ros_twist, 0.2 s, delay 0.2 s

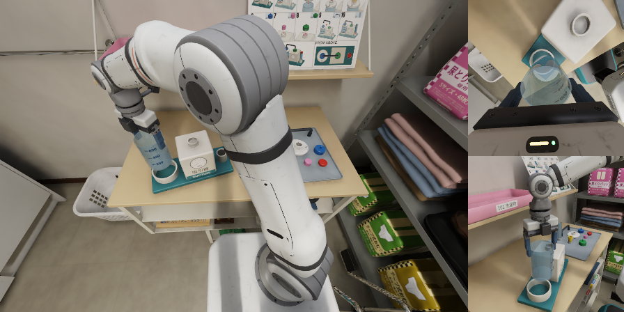R 424 406 1010, 0 0 -100, -47 -88 0, 90. Camera -1 147 1443, 62 -3 -78, -5 -100 0

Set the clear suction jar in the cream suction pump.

twist: {linear: {x: 0.012, y: 0.012, z: -0.047}, angular: {x: 0.00, y: 0.00, z: 0.00}}
gripper: {position: 0.085}
